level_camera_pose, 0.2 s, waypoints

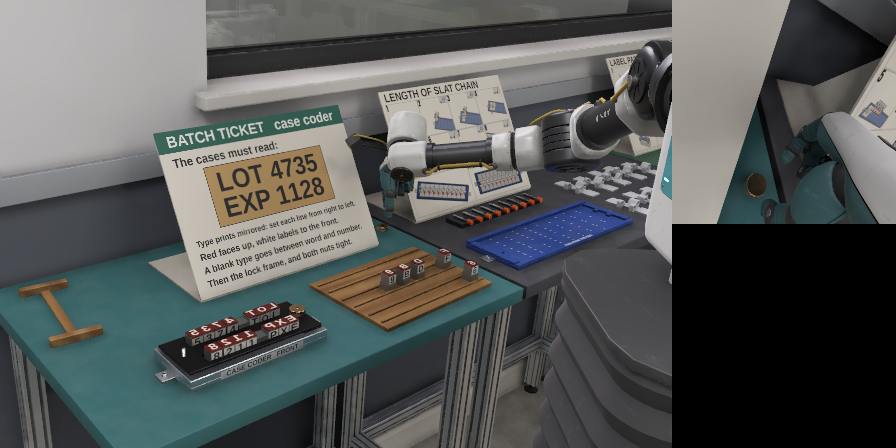R 138 585 1512, 0 100 0, -2 0 100, 26, tips 15 19 124, 15 75 125, 7 44 74, -10 40 66, -21 39 59. Base. Camera 637, 2 38 92, 100 -5 0
R534646628500600500498500600026t500500500i500500500m500500500r500500500l500500500 B500500500

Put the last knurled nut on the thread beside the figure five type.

R533649628500600500499500600026
